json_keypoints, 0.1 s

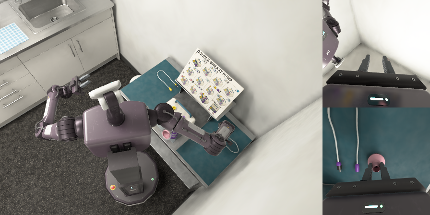R 17 -638 45, 0 0 -100, -66 75 -1, 22. L 471 158 376, 0 -82 58, 100 0 0, 37. Base. Camera -349 -58 1553, 42 -15 -90, -20 -98 7
{"right": {"points": [17.1, -637.6, 165.4, 31.3, -653.8, 45.5, 3.6, -622.5, 45.3]}, "left": {"points": [470.6, 256.0, 307.1, 499.6, 158.1, 376.3, 442.8, 157.9, 376.5]}, "base": [0.0, 0.0, 0.000]}

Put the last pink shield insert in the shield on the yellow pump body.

{"right": {"points": [17.3, -638.4, 174.1, 31.5, -651.5, 53.9, 4.2, -621.6, 54.3]}, "left": {"points": [469.4, 252.5, 308.2, 498.4, 154.5, 377.2, 441.6, 153.1, 375.6]}}
